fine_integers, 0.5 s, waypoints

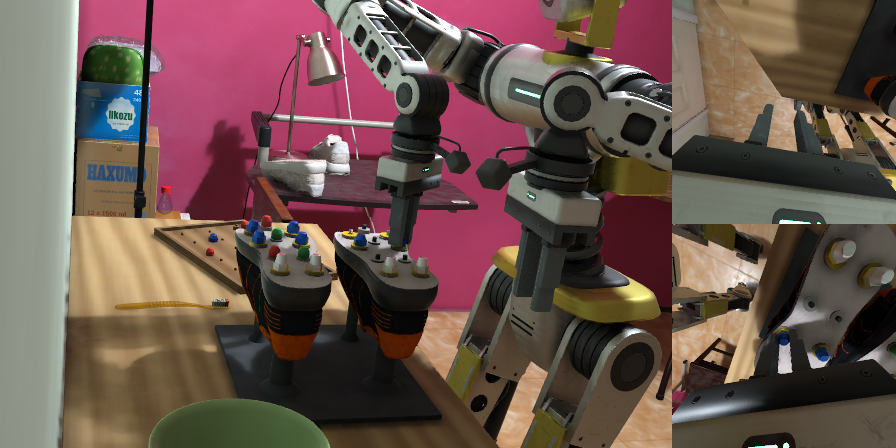R 297 0 989, 1 0 -100, 85 53 1, 16. L 330 359 1047, 0 0 -100, -14 -99 0, 30. Base. Camera 892 1043 1350, -41 -87 -28, -91 39 12
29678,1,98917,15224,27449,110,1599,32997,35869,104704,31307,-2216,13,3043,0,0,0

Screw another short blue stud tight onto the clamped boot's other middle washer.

29686,7,98919,15221,27453,111,2699,33001,35877,104703,31308,-2215,17,3043,-6,-2,-2
